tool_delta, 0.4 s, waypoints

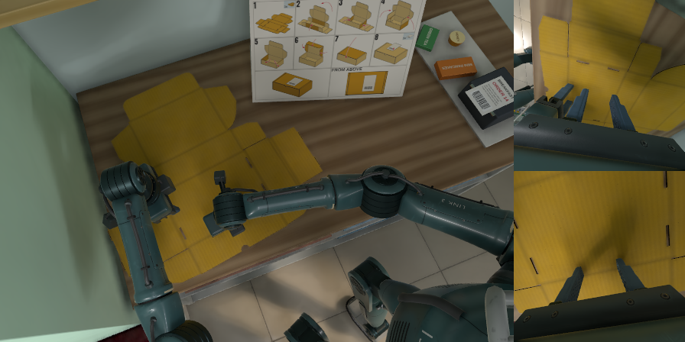R -65 957 209, -7 99 12, 87 1 49, 60. L -194 855 230, 17 98 10, -49 -1 87, 40. Base. Camera 1793, 0 94 33, 100 0 0

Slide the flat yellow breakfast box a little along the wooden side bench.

R487500508500500500500 L497500510500493500500 B500500500
